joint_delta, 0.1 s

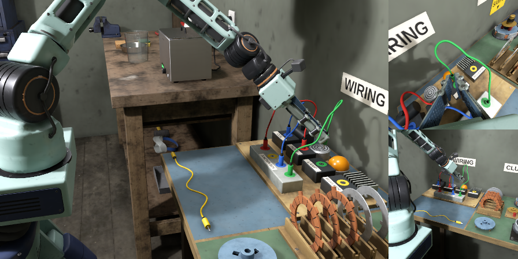R joints -48 47 -47 102 -11 9 61, 688 17 127, 62 -36 -70, -50 -87 0, 11. Torso joints 341. Base. Camera 190 -764 516, 21 90 -39, 97 -23 -1

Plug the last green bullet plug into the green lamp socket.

R474552474516516453531489
